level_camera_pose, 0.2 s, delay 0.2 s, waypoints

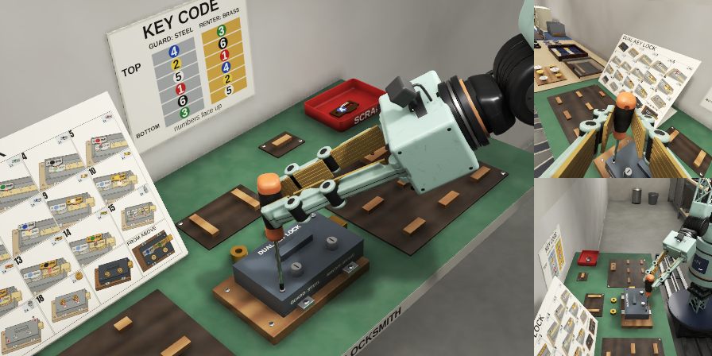R -20 526 672, -88 47 3, 2 -3 100, 32. Base. Camera 750, -5 59 81, 100 8 0
R495631418412547503502497600032 B500500500

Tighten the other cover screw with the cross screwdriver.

R495632417417547530534499594015
